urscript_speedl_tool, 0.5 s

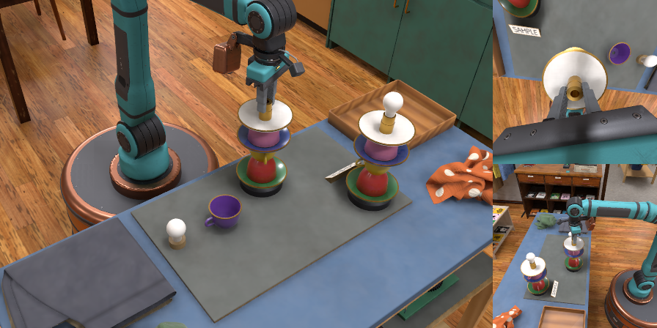R 67 755 1046, 0 100 0, -55 0 -84, 28. Camera 1022, 2 67 74, 100 -3 0

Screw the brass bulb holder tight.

speedl(in_tool([0.000, 0.000, 0.000, 0.00, 0.00, 0.00]), a=5)
rq_move(156)
